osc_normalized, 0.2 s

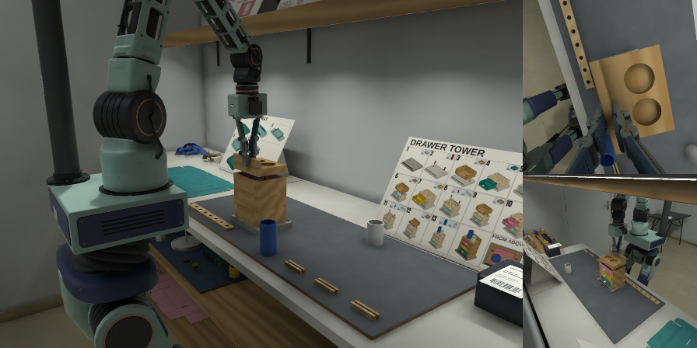R 396 144 222, 0 0 -100, 100 0 0, 11. Base. Camera -213 -849 466, 53 81 -24, 83 -55 -1

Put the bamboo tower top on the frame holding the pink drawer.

[0.005, 0.003, -0.043, 0.000, 0.000, 0.000, 1.00, 0.000, 0.000, 0.000]
